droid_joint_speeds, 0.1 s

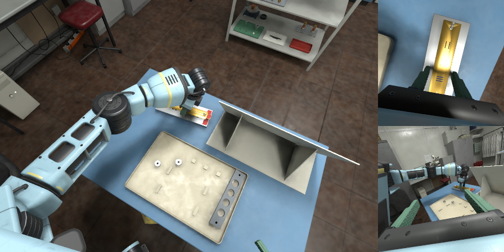R joints 67 42 -34 125 111 -46 142, 422 -40 289, 2 100 -7, 100 -2 -4, 110. L joints 108 39 -85 43 -106 90 131, 618 485 39, -15 20 -97, 81 59 0, 52. Torso joints 347. Base. Camera 364 67 783, 26 39 -88, 84 -54 1

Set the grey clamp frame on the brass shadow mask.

[0.00, 0.00, 0.00, 0.00, 0.00, 0.00, 0.00, 0.00, 0.06, 0.05, 0.01, 0.10, 0.00, 0.08, 0.03, 0.52, 0.000, 0.000, 0.000, 0.00]
